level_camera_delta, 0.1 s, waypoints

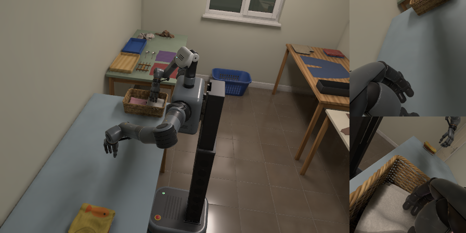R -49 1217 1976, -3 99 -12, -16 -13 -98, 44, tips 17 17 123, 26 77 125, 6 77 124, -15 77 121. L -250 1115 1202, 4 100 -8, 43 -9 -90, 28, tips 17 -25 124, 26 -69 124, 6 -69 125, -15 -69 121. Base. Camera 2098, 5 57 82, 100 -9 0

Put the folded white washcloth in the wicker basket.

R500471501500500500499t500500500i500501500m500500500r500500500 L500500500500500500499t500500500i500500500m500500500r500500500 B500500500
